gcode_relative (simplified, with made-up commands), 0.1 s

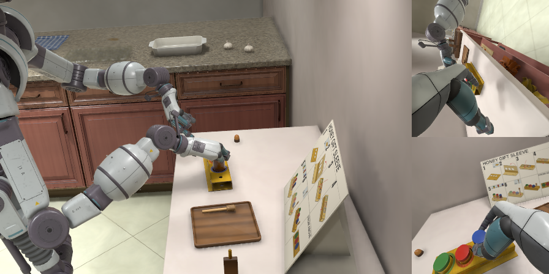R 697 -189 949, 47 53 -71, 75 -66 0, 22, tips 22 26 153, 23 83 155, 9 55 78. L 661 97 940, 66 -12 -74, 27 96 8, 74, tips 21 6 153, 22 -122 154, 9 -54 93. Camera 331 -1685 1815, 19 87 -45, 97 -25 -7

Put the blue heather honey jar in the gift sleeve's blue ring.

T1 G91 G1 X-0.3 Y-0.2 Z-2.3 A0.0 B0.0 C0.0 S7.0
T2 G91 G1 X0.0 Y0.0 Z0.0 A0.0 B0.0 C0.0 S74.0
